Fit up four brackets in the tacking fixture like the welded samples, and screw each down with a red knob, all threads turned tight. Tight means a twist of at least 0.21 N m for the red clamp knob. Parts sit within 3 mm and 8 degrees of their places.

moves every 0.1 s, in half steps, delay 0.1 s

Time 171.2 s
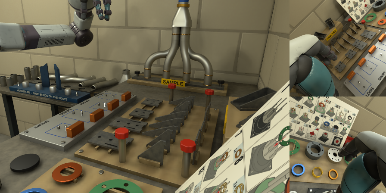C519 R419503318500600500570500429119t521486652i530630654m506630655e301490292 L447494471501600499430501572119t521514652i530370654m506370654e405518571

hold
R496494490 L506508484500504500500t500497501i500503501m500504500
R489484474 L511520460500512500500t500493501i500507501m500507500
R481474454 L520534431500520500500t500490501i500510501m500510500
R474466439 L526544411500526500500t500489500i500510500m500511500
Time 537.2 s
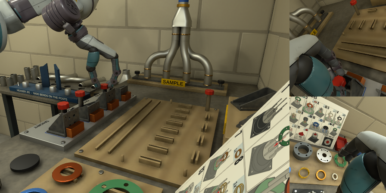C519 R412494305500600500571499429119t521486652i530630654m506630655e304490269 L464551428500600500411500454022t521465653i533424655m509422654e432455522

L500498500500544500500m499509496e487522552
L500498502498582500500i498513496m500511496
L500498502498602500500
L500498502498604500500
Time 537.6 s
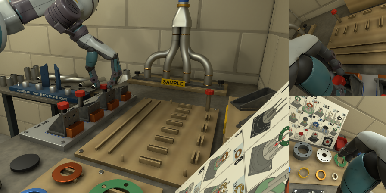C519 R412494304500600500571500429119t521486652i530630654m506630655e304490269 L464551428500600501401500490020t521463653i534423655m509422654e429459532

L500498500498598500500
L500498500498590500500
L502498500496584501500
L502498500496576501500
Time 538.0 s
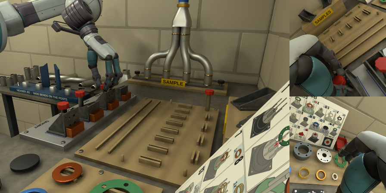C519 R412494305500600500571499429119t521486652i530630654m506630655e304490269 L464551428501600501416500554020t522463653i534424655m509423654e421469551

L502498500496570501500
L502498500499566502500
L502498500499564502500
L501498498499564502500e511532502
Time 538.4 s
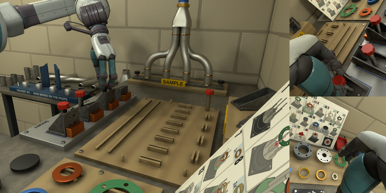C519 R412494305500600500570499429119t521486652i530630654m506630655e304490269 L464551428501600501451500587019t522463653i534424655m509423654e418475558

L501498498498564500500
L502498500499566502500
L501498498499570502500
L501498498500574502500t501476492m499510496
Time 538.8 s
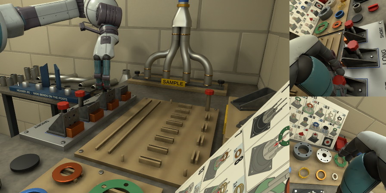C519 R412494305500600499570499429119t521486652i530630654m506630655e304490269 L464551428501600500494500600019t522463653i534424655m509423654e420480557

L501498498500580502500
L501498498500590502500e551510435
L501498498500600502500
L501498498500608502500
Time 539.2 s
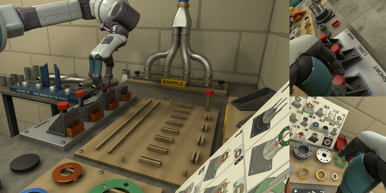C519 R412494305500600499570499429119t521486652i530630654m506630655e304490269 L464551428501600499551500586019t522463653i534424655m508423654e428483549

L501498496500610502500
L501498496502612501500
L501498496502612501500
L501498496504614501500
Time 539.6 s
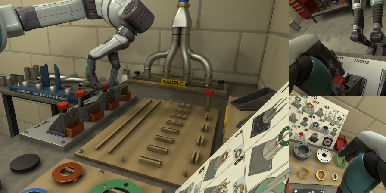C519 R412494305500600499570499429119t521486652i530630654m506630655e304490269 L464551428501600498596500527019t522463653i534423655m508423654e438482530

L499498496504604501500e529494413
L499498496504566499500t500476492i498514495
L499498496502526500500
Lt497477492m500509496
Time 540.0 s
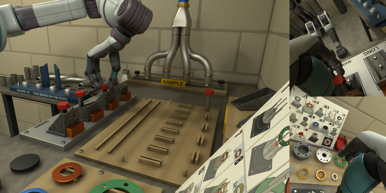C519 R412494304500600500571500429119t521486652i530630654m506630655e304489269 L464551428500600499595500469019t525462653i534423655m508424654e444481515

hold
L500498498502510500500
L500498498500548500500
L498498499500578500500t496477492
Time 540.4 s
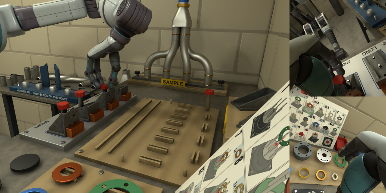C519 R412494305500600500570499429119t521486652i530630654m506630655e304490269 L464551428500600499593500464019t524462653i535423655m508423654e445481514

L498498499502562500500
hold
Lt493477492
L500496500500502500500
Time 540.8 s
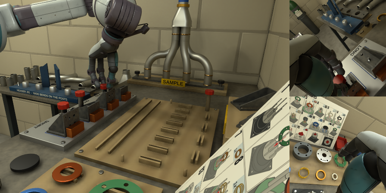C519 R412494304500600500570500429119t521486652i530630654m506630655e304490269 L464551428500600500576500435018t526462653i535423655m508424654e446480508

hold
L500498500500512500500t492477492
L500498500500550500500
L498498500500578500500
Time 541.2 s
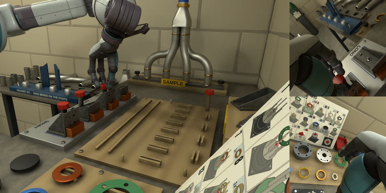C519 R412494305500600500570499429119t521486652i530630654m506630655e304490269 L464551428500600500573500431018t526462653i535423655m508424654e446480508

L498498499500562500500t491477492
hold
Lt487478492
hold
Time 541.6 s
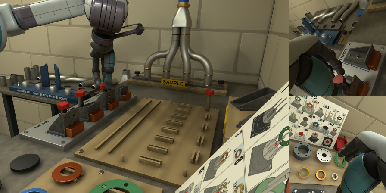C519 R412494304500600500571499429119t521486652i530630654m506630655e304490269 L464551427499600500546500411018t528462653i534423655m508424654e446478506

hold
Lt486478492
L500496502
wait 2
L500494502t490479493i498513496
L500492500t493490497i499506498m501504498
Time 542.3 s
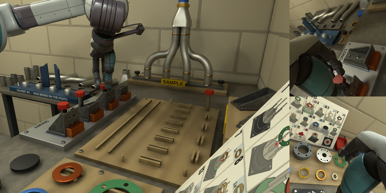C519 R412494304500600500570499429119t521486652i530630654m506630655e304490269 L464551428499600500547500412018t527462653i534423655m508424654e446478506

L498490499500502500500t501500500i500499500m500501500
L498486499500488498500t501500500i500498501m500501500
L498482499500470498500t501500499i500498500m499501499
L498486500500444500500t500500499i500499500m499500499
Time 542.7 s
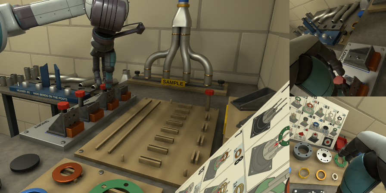C519 R412494305500600500571499429119t521486652i530630654m506630655e304490269 L464550428500600500549500413022t527464653i535422655m508422655e446477506

L500496502500424502500t500502500i500498500m500498500e498510519
L502502501500414502500t497506501i500493500m501494501
L502504501500410500500t496508501i499492500m501492501
L500500502500410500500t495505500m501493500
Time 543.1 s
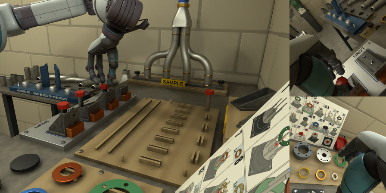C519 R412494304500600500570499429119t521486652i530630654m506630655e304490269 L464548428500600500584500445025t527465653i535420655m508420654e445478510

L499500502500410500500
L500502502498410500500
L500502502498416500500e476518575
L500500502498446500500
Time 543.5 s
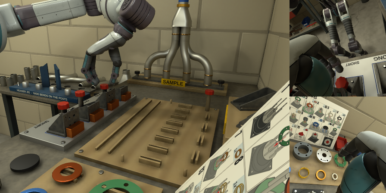C519 R412494304500600500570499429119t521486652i530630654m506630655e304490269 L464548428501600501600499505036t522470653i534414655m509413654e442479521

L500502502498478500500
hold
hold
hold
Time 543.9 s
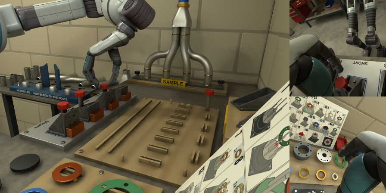C519 R412494305500600500570499429119t521486652i530630654m506630655e304490269 L464548428500600500596500529036t522470653i534414655m509413654e439481527

L500500500t499501500
hold
L500502500
hold
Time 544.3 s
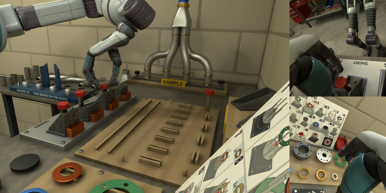C519 R412494305500600500571499429119t521486652i530630654m506630655e304490269 L464548428500600500596500529037t522471653i534414655m509413654e439481527

hold
hold
L522490499500484500500t500501500i500498499m500498500
L549480499500466500500t500503500i500496499m500496500
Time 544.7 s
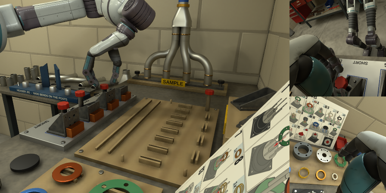C519 R412494305500600500570499429119t521486652i530630654m506630655e304490269 L464548428500600500596500529037t521471653i534414655m509413654e439481527

L571470498498450500500i500497500
L582466498500442500500
L590462498500436500500
L592462497500436498500t500501500
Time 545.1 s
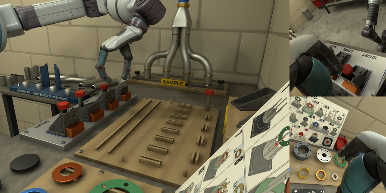C519 R412494305500600500570499429119t521486652i530630654m506630655e304490269 L477543428500600500582500557043t521473653i534410655m509410654e438480529

L590462498500436498500
L590462498500436498500
L589462496500436498500
L591462495499436496500
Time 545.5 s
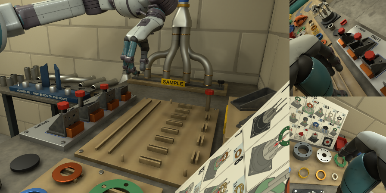C519 R412494305500600500570499429119t521486652i530630654m506630655e304490269 L495535427499600500549500587044t521474653i534410655m509409654e437477529

L589464496499434496500
L590462498500434498500
L590462498500436498500
L592462497501436498500
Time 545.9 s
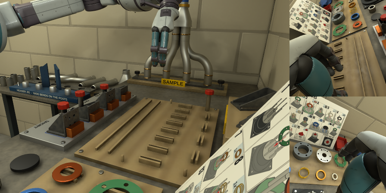C519 R412494305500600500570499429119t521486652i530630654m506630655e304490269 L513528427499600500505500600044t521474653i534410655m509409654e437472527

L591466495501436496500
L589470496501436496500
L587482496501438496500
L585496497501438498500
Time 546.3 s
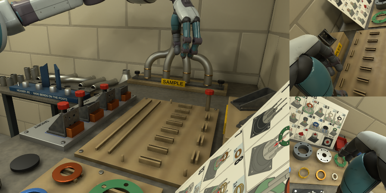C519 R412494305500600500570499429119t521486652i530630654m506630655e304490269 L532521426499600500462500592044t521474653i534410655m509409654e437465521

L583520497501440498500
L579544496501444496500
L565568497501456496500e517514459
L547584497501468496500
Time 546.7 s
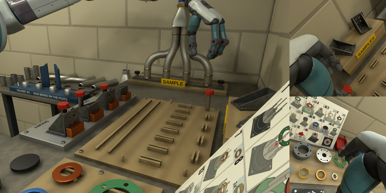C519 R412494305500600499570499429119t521486652i530630654m506630655e304490269 L549523426499600500428499569044t521474653i534410655m509409654e439461509

L529594500501480498500
L516594500501488498500e514534491
L506582499500494498500e515540503
L502564500e510534508
